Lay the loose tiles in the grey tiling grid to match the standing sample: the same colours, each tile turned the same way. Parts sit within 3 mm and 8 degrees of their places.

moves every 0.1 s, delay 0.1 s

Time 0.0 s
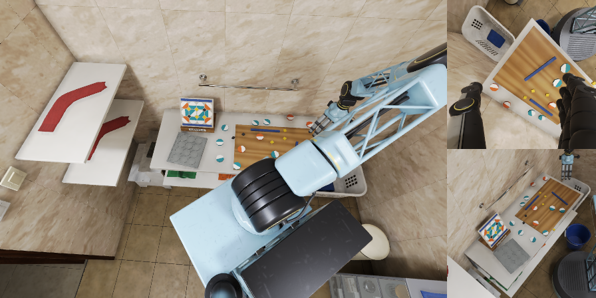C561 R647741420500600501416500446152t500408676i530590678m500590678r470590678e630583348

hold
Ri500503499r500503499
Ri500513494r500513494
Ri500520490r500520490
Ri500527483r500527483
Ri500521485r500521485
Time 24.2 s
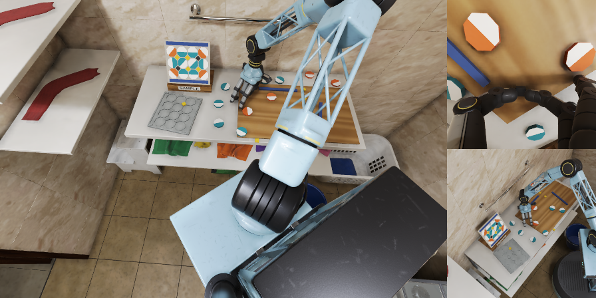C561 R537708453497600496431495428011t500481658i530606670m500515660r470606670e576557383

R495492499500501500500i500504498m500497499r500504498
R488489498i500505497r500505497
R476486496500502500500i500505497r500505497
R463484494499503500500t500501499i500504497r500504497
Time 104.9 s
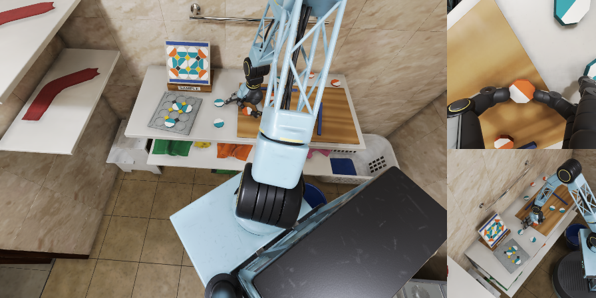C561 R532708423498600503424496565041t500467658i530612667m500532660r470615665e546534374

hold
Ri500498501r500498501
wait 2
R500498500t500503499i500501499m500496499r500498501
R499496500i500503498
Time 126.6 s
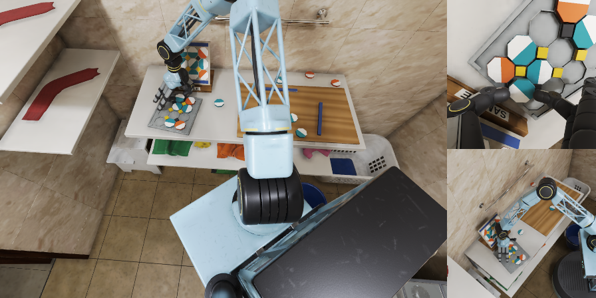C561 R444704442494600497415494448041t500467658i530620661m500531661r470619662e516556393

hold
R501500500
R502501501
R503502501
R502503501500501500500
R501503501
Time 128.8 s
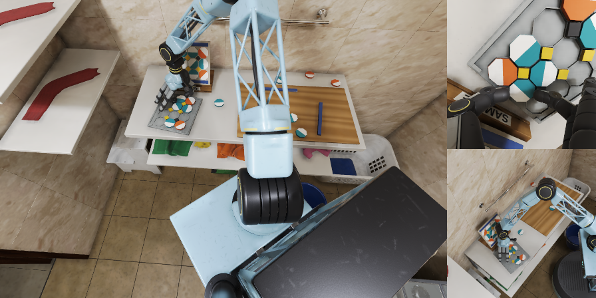C561 R445706443494600498414494449043t500466658i530620661m500532661r470619662e516557394

R505486501t500496501i500503497m500503501r500503497
R512483503m500502500r500504497
R523480507i500503497
R534478510t500499500i500502498r500503498
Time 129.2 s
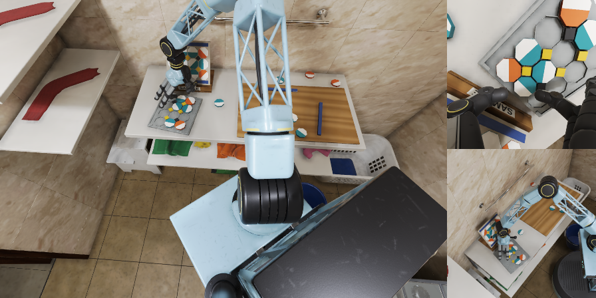C561 R449700443494600498414494449048t500463659i530623659m500535661r470622659e518554392

R549476515
R561478517
R566485519500501500500e547492491
R566493519500502501500r500502498
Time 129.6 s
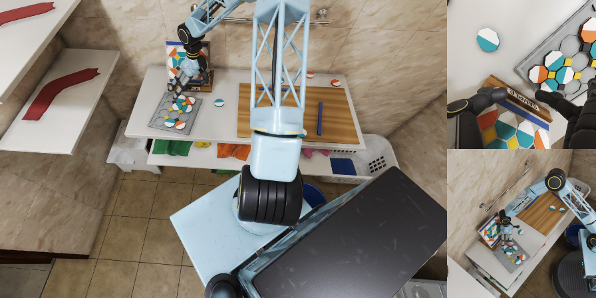C561 R470691450494600498414494449049t500463659i530624657m500535661r470623659e532548388

R565498519501505501500
R566499519502507501500
R565499518503510501500
R566500518504512501500
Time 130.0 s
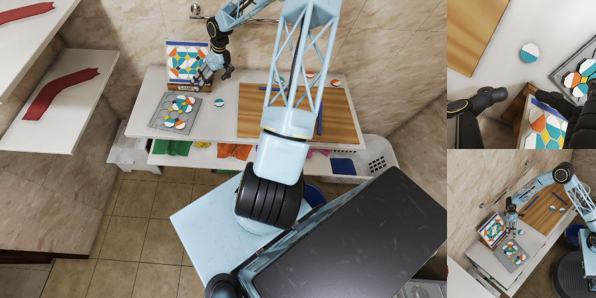C561 R497690457492600501411493455049t500463659i530624657m500535661r470623659e550546385

R566501518505514501500
R566501518505514501500
R566502518505513500500
R565504518505513500500e528504492
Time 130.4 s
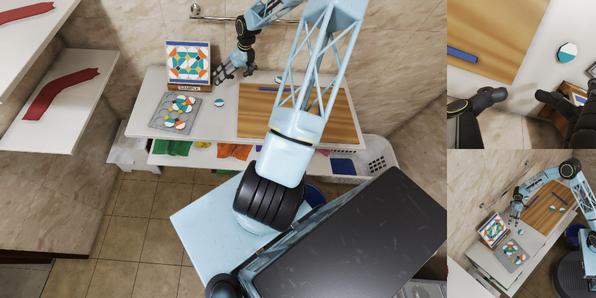C561 R524690465491599508404494473049t500463659i530624657m500535661r470623659e562545380

R565512518505513500500
R566520518506513500500
R565523518506513500500
R563521517506513499500
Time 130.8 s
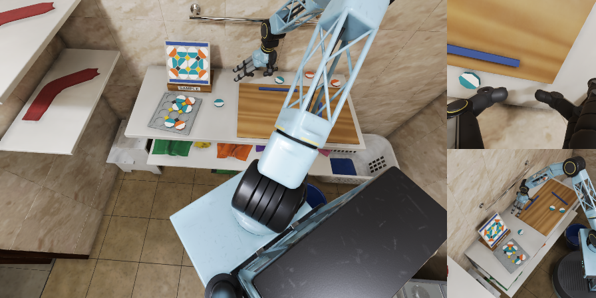C561 R551696473493598517401495491049t500463659i530624657m500535661r470623659e574549378

R559518516505512499500
R551515515504511499500
R541511512504509499500
R529508508503506499500
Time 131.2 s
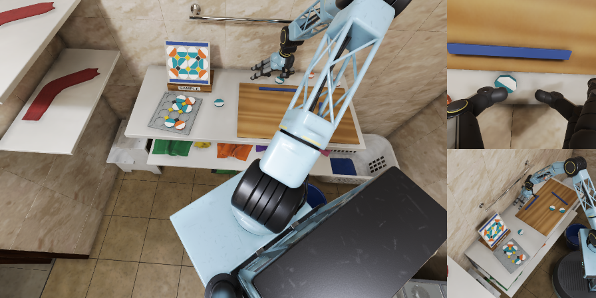C561 R575703479497597523400495507049t500463659i530624657m500535661r470623659e582556379

R516505504502503499500
R508503503
R502501501501501499500
hold
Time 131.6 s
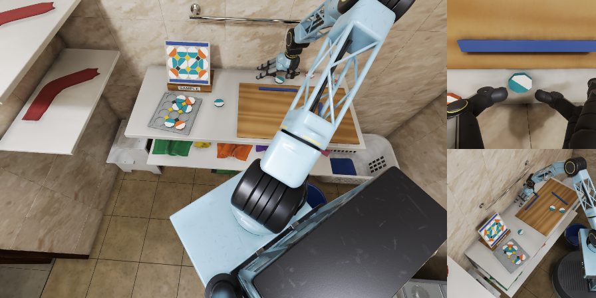C561 R581705481499597525401496511049t500463659i530624657m500535661r470623659e585559379

R499500500
hold
hold
R500506499500499500500
R500511499
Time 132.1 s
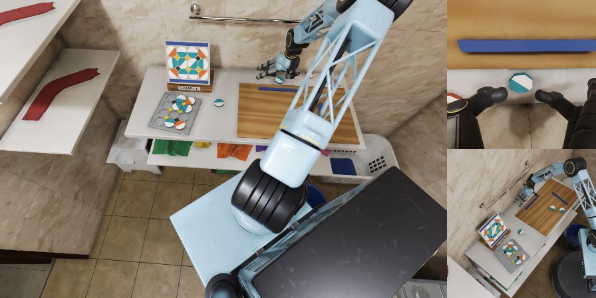C561 R581705481499597526401496512049t500463659i530624657m500535661r470623659e584559380

R500513499500499500500
R499510500t500502499m500498499r500502498
R499506500t500505499m500495499
R500503500
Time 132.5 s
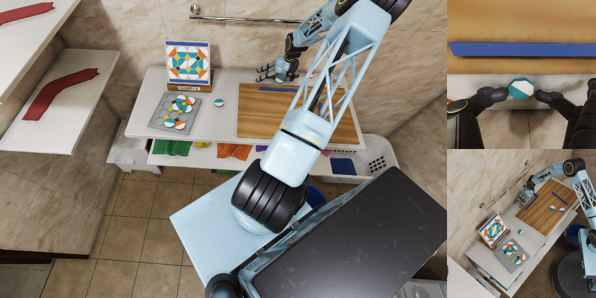C561 R581710481499597526401496511049t500463659i530624657m500535661r470623659e584562381

R500501500t500499500m500495500
Rm500498499
Rt500500499i500496504m500496498r500499500
Rt500501500i500493506r500497503
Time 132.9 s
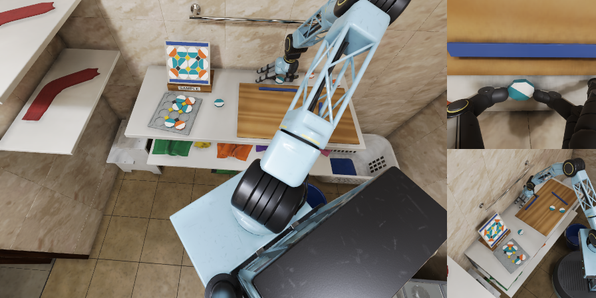C561 R581711481499597526401496511044t500464658i530624657m500531660r470622660e584562381

Rt500502499i500493506m500497499r500496503
Ri500492506r500497502
R500499500i500492506r500497502
Ri500492506r500494504
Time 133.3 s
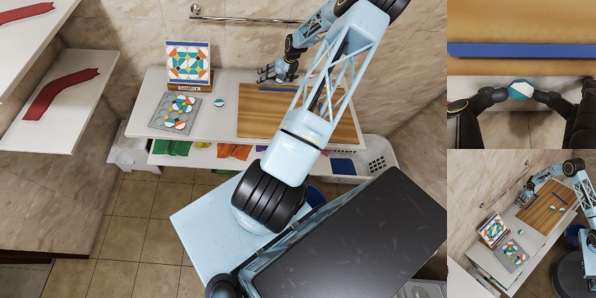C561 R581711481499597526401496511043t500464658i530617663m500531660r470616664e584562381

R500498500i500492505r500494504
R500498500i500494504r500494504
Ri500494504m500497499r500495503
Ri500494504r500495503
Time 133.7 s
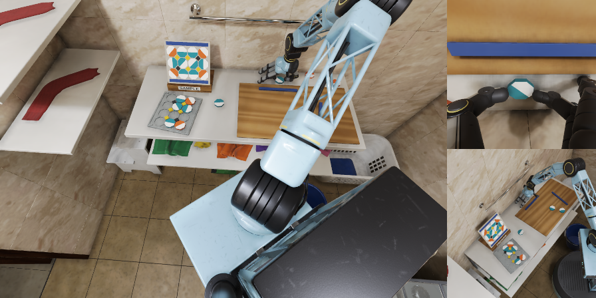C561 R581710481499597526401496511042t500465658i530612667m500530659r470609669e585562381

hold
Ri500495503
hold
R500499500i500497502m500498500r500501499
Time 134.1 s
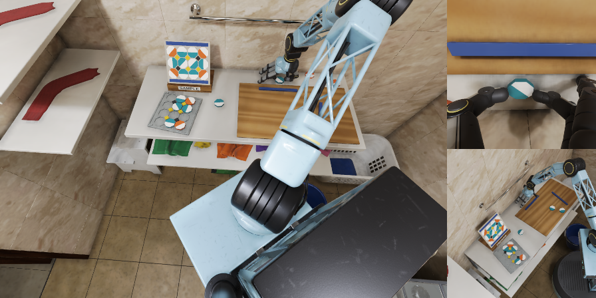C561 R581710481498597526401495511042t500465658i530610668m500530659r470606671e585562381

R500497499t500501500i500499501m500499500r500504498
R496493498501503499500i500501499r500505497
R489489495501507499500i500503498r500506496
R476484491500514499500i500504497r500505496
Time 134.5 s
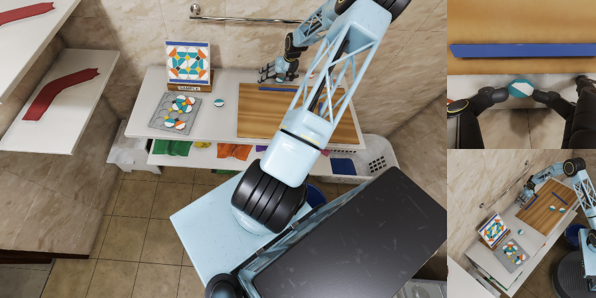C561 R580708480499596526401496514041t500465658i530610668m500529660r470610669e583560381

R467483485499521499500t500502500i500504497m500498500r500505497
R461483483500524499500i500504497r500504497e445470501
R509504504500494500500t500505500i500512491m500498500r500511491e516509499
Rt500506500m500496501
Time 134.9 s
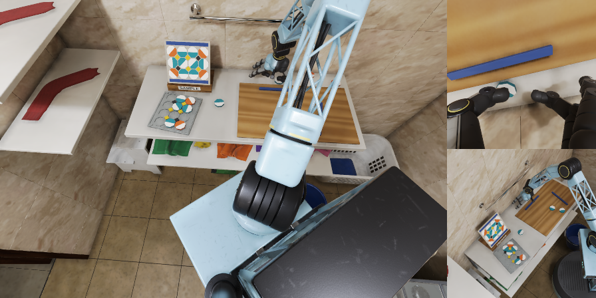C561 R567701475507596526408496539038t500466658i530615664m500528660r470616664e566548381

Rm500496501r500507494
Rt500504500m500495500
Rt500504500m500495500
Rm500495500
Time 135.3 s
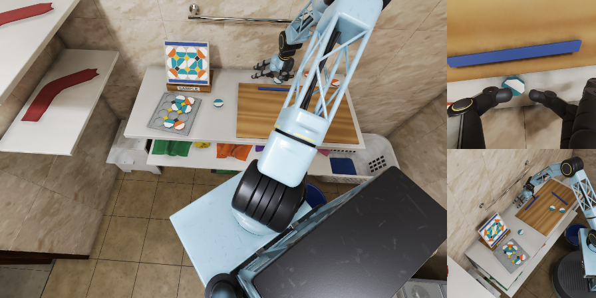C561 R575705478502597526403496524028t500472658i530624658m500523660r470624657e575554381

Rt500504500m500495500
Rt500504500m500495500
Rt500504500m500495500
Rt500504499m500495500
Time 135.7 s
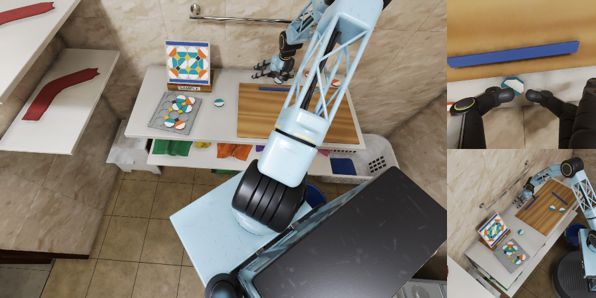C561 R576705478502596526403496524018t500476659i530624658m500517660r470624657e575554381

Rt500505499m500495500
Rm500495500
Rt500505500m500495500
Rt500504500m500495500
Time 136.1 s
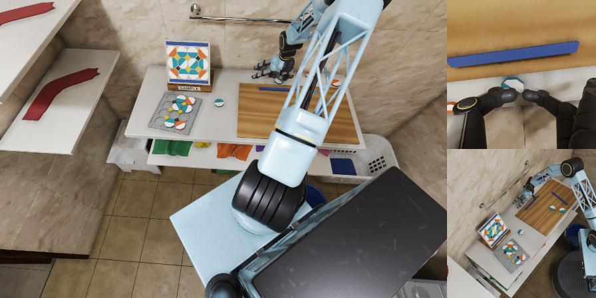C561 R576705478502596526403496524007t500480658i530624658m500511660r470624657e575554381

Rt500505500
Rt500502500m500505500
R501499500500498500500t500497500m500510500
R504498501501497500500t500493500m500513500
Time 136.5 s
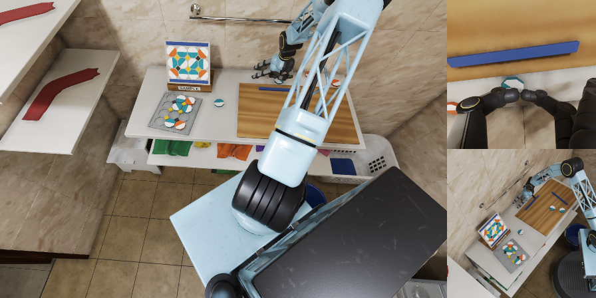C561 R575705478502596526403496524002t500484658i530624658m500510660r470624657e575554381

R507497502501495501500t500490500m500512500
R508497503501494501500t500488500m500512500
R507498502501495501500t500488500m500511500
R503498501500497500500t500488501m500511500
